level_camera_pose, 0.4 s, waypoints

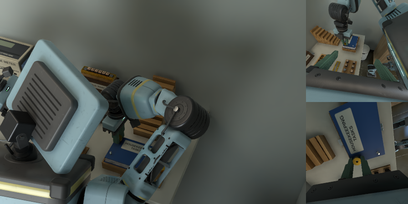R -116 1219 1029, 0 100 -1, -47 -1 -88, 22. L -361 1040 988, 82 54 -18, -31 14 -94, 110. Base. Camera 1295, 0 71 70, 100 0 0
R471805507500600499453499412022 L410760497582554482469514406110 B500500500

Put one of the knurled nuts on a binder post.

R471805507501600499481499402038 L410760497582555481469514406110
